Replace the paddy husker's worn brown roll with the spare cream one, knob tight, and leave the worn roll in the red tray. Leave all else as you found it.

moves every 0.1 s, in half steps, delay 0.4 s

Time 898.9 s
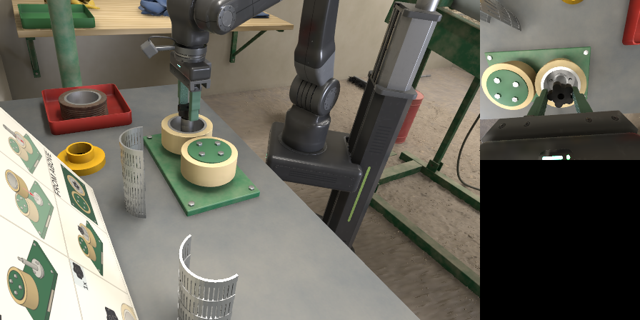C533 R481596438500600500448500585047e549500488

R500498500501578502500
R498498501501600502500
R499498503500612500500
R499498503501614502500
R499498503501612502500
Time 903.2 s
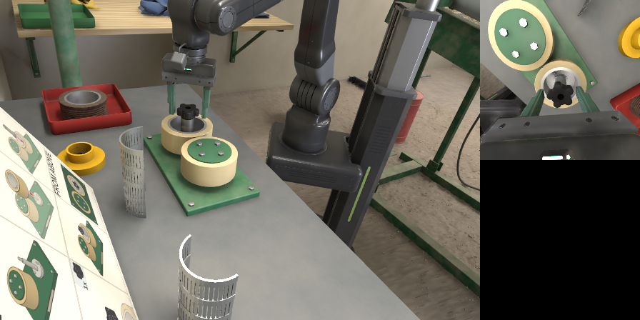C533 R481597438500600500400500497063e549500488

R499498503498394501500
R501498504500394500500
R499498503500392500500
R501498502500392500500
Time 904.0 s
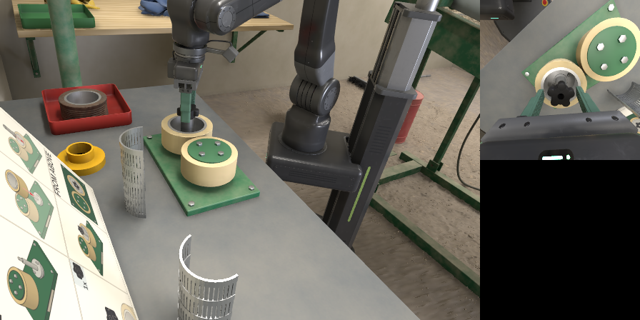C533 R480597438500600500507500400063e549500488

R500498500500392500500
R500500500500392500500
R500500500500392500500
R500498500500392500500
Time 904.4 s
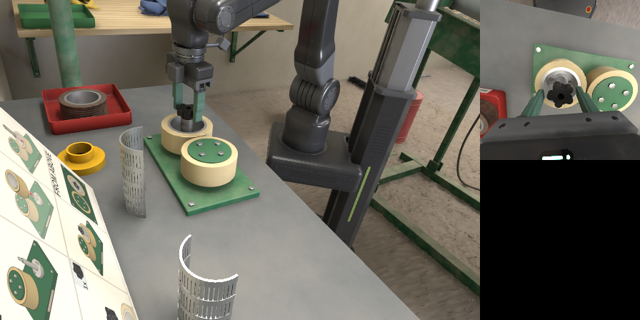C533 R480597438500600500576500435063e548500488

R503498501500392500500
R503498501500392500500
R503498501500392500500
R503500501500392500500
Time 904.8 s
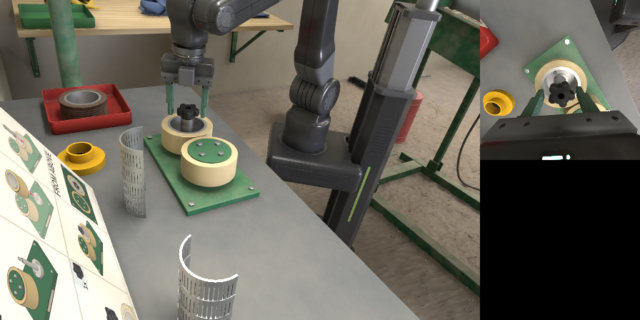C533 R480597438500600500599500510063e548500487

R503500501500394500500
R503498501500404500500
R501498502500424500500
R501498502498452501500
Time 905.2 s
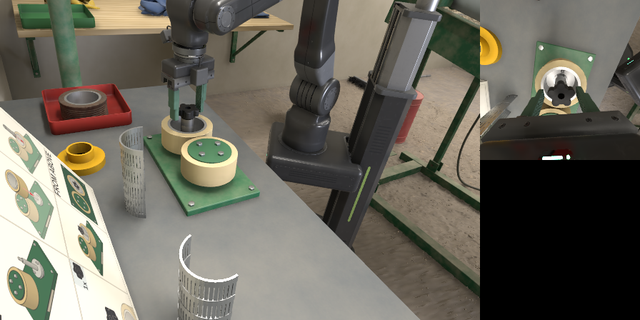C533 R480597438500600500562500579063e548500487

R501500502498478501500
hold
hold
R501498502500502500460
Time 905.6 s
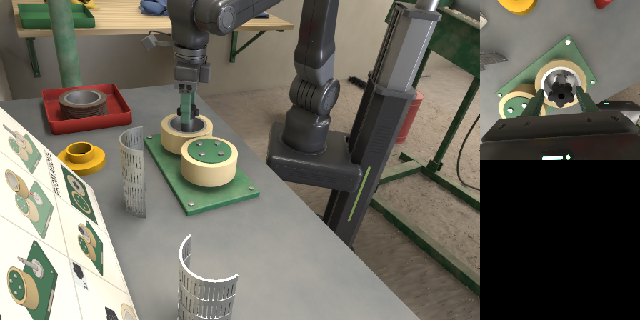C533 R480597437500600501497499600063e548500487

R501498502500500500460
R501498502500500500460
hold
R501498504500500500460
R503498501500500500490
R503498501500512500490
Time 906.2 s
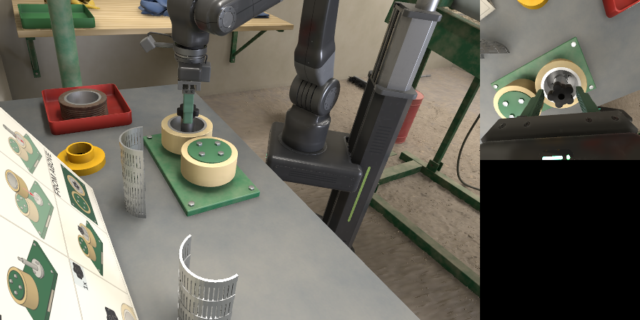C533 R480597437500600500487500599063e549500487

R503500501500536500490
R501500502500562500500
R501500502500588500500
R501500502500604500500
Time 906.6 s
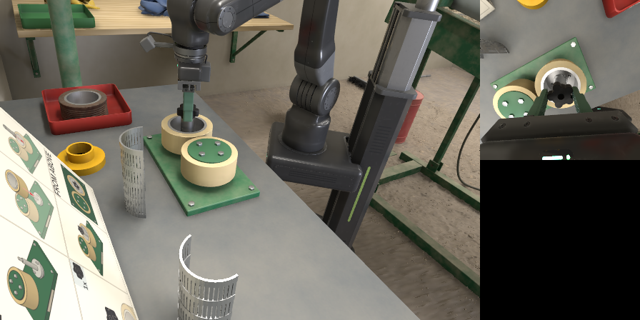C533 R480597438500600500487500599047e549500488

R501500502500608500500
R501500502500608500500
R501500502500608500500
R501500502500608500500
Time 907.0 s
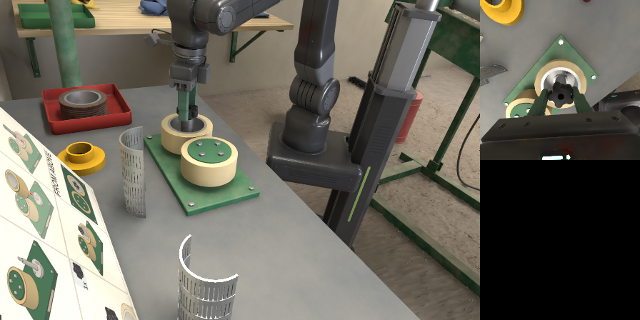C533 R480597438500600500530500595047e548500487

R501500502500608500500
R501500502500608500500
R501500502500608500500
R501500502500608500500
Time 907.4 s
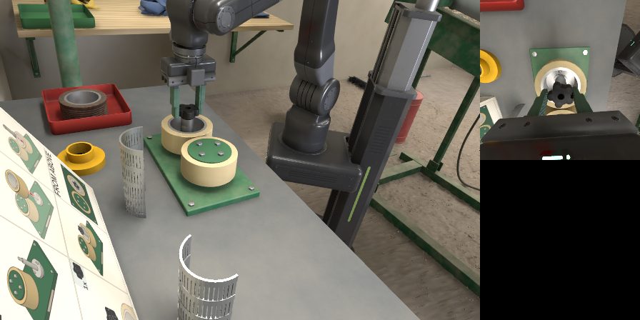C533 R480597438500600500589500545047e548500487

R501500502500608500500
R501500502500608500500
R501500502500608500500
R501500502500608500500
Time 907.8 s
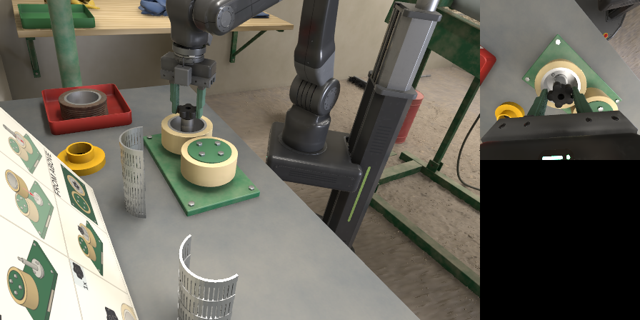C533 R480597438500600500594500467047e548500488

R501500502500608500500
R500498500500608500500
R500498500500608500500
R500498500500608500500
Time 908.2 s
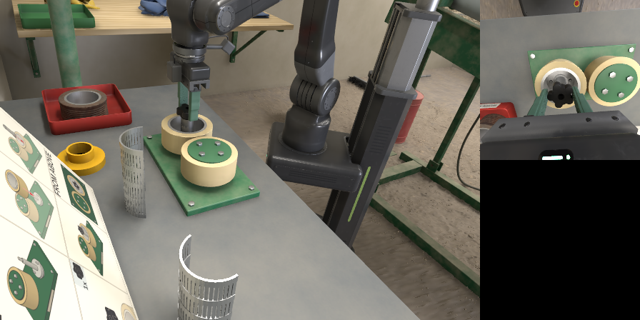C533 R480597438500600500542500409047e548500488

R500498500500608500500
R500498500500608500500
R500498500500608500500
R500498500500608500500
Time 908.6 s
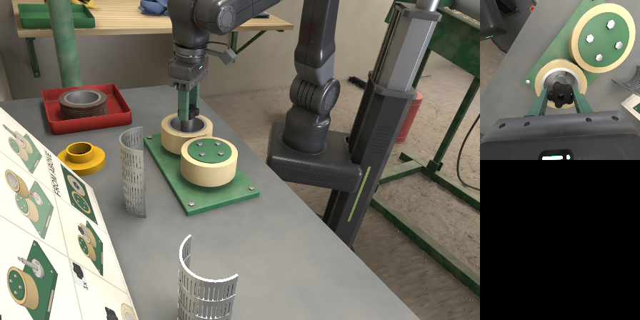C533 R481597438500600500464500407047e549500488

R500498500500608500500
R501498502500598500500
R501498502500578500500
R501498502500550500500
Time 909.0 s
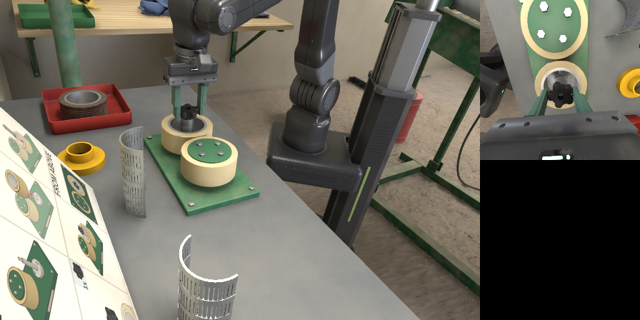C533 R481597438500600500408500461047e549500488

hold
hold
hold
hold
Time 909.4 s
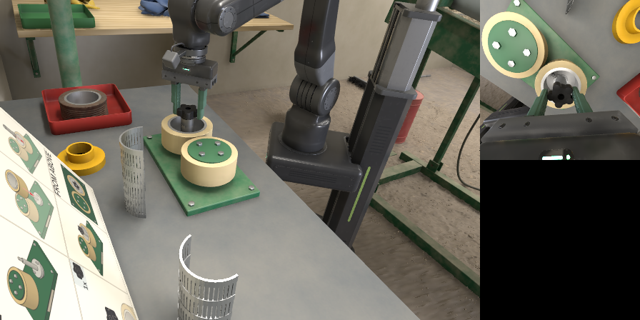C533 R481597438500600500405500530047e549500488

hold
hold
R503498503
hold
hold
R501498502
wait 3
R501498502500500500516
hold
hold
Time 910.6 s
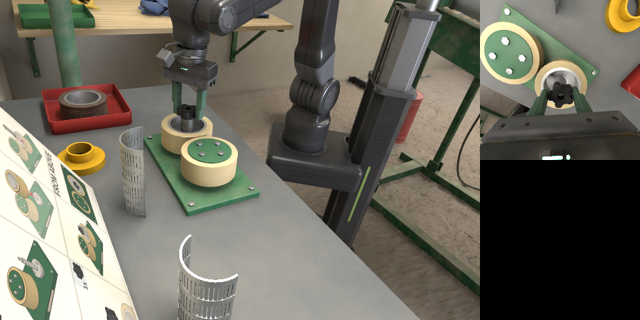C533 R481597438500600500408500538047e549500488

hold
R503500503500484500500
R503498503500440500500
R501498504500404500500
R499498504500390500500
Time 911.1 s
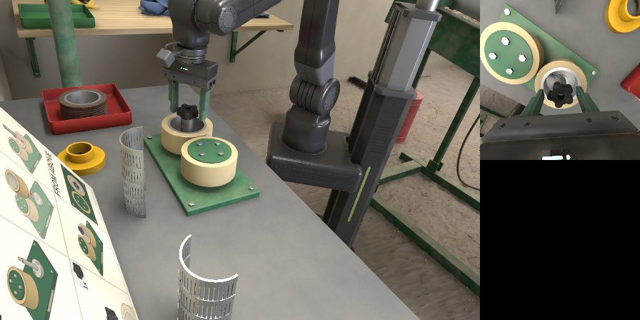C533 R481597438500600500408500538063e549500488

R499500504500388500500
R501498502500388500500
R501498502500388500500
R501498502500386500500
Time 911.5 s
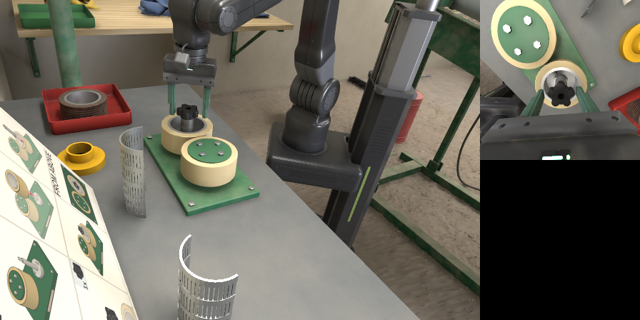C533 R481597438500600500401500490063e549500488

R499500503500386500500
R501500502500388500500
R501498502500388500500
R501498502500388500500
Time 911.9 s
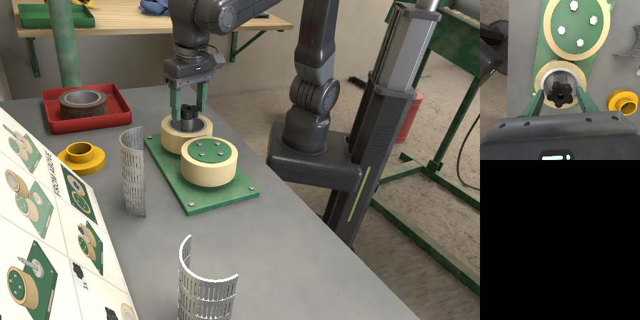C533 R481597438500600500441500419063e549500488

R500498500500388500500
R503500501500388500500
R503500501500388500500
R503498501500388500500
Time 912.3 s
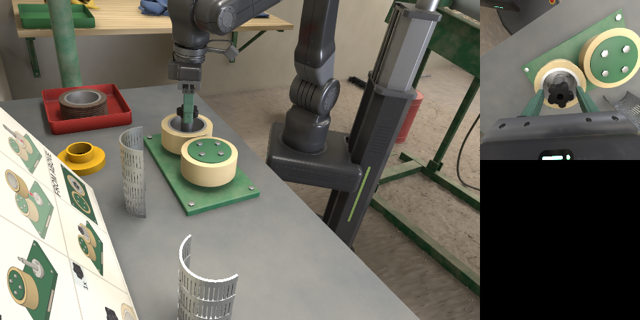C533 R480597438500600500521500402063e549500488

R501498502500386500500
R501498504500386500500
R501500504500388500500
R501500504500388500500
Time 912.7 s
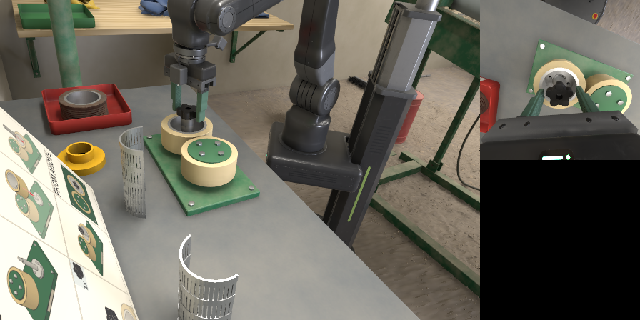C533 R481597438500600500586500450063e549500488

R501498504500396500500
R501498504500418500500
R501498502500444500500
R501500502498472501500
